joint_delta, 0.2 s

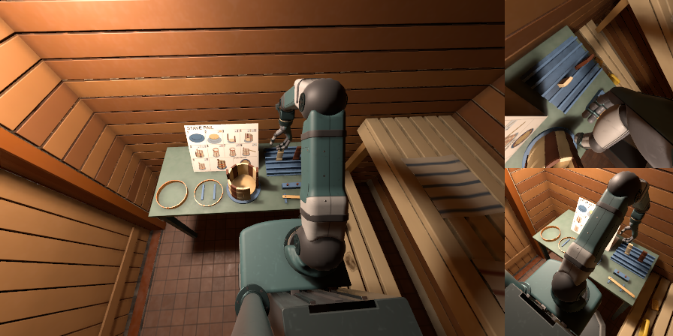R joints 3 46 87 61 90, 575 9 1054, -16 61 -78, -19 -79 -58, 30, tips 15 24 124, 24 69 125, 6 69 125. Torso joints 807. Base. Head -4 58. Camera 9 168 1744, 53 -4 -85, -7 -100 0

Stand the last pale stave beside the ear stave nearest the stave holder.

R505510476520731499t499500500i500500500m500500500 B500500500
